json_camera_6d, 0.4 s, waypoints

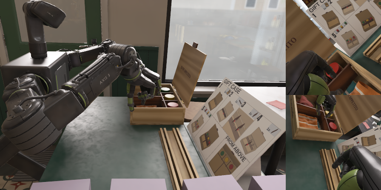R -18 35 767, -5 92 39, 59 -29 76, 32, tips 15 14 124, 15 79 125, 6 43 74, -10 40 66, -22 39 60. L 56 -6 1085, 15 95 28, -96 7 28, 14, tips 15 -26 125, 15 -67 126, 6 -43 74, -10 -40 66, -21 -39 60. Base. Camera 1347, 4 -92 -38
{"right": {"position": [-0.018, 0.035, 0.767], "rotation": [-0.809, -0.260, 0.527, 0.586, -0.288, 0.757], "gripper": 0.032, "thumb": [0.015, 0.014, 0.124], "index": [0.015, 0.079, 0.125], "middle": [0.006, 0.043, 0.074], "ring": [-0.010, 0.040, 0.066], "little": [-0.022, 0.039, 0.060]}, "left": {"position": [0.056, -0.006, 1.085], "rotation": [-0.247, 0.313, -0.917, -0.957, 0.068, 0.281], "gripper": 0.014, "thumb": [0.015, -0.026, 0.125], "index": [0.015, -0.067, 0.126], "middle": [0.006, -0.043, 0.074], "ring": [-0.010, -0.040, 0.066], "little": [-0.021, -0.039, 0.060]}, "base": [0.000, 0.000, 0.000]}

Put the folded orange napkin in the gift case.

{"right": {"position": [-0.018, 0.035, 0.767], "rotation": [-0.809, -0.260, 0.528, 0.586, -0.288, 0.757], "gripper": 0.032, "thumb": [0.015, 0.014, 0.124], "index": [0.015, 0.079, 0.125], "middle": [0.006, 0.044, 0.073], "ring": [-0.010, 0.040, 0.065], "little": [-0.021, 0.039, 0.060]}, "left": {"position": [0.070, 0.060, 1.083], "rotation": [0.051, 0.304, -0.951, -0.973, 0.230, 0.021], "gripper": 0.015, "thumb": [0.015, -0.026, 0.124], "index": [0.015, -0.067, 0.125], "middle": [0.006, -0.043, 0.074], "ring": [-0.010, -0.040, 0.066], "little": [-0.021, -0.039, 0.060]}, "base": [0.000, 0.000, 0.000]}
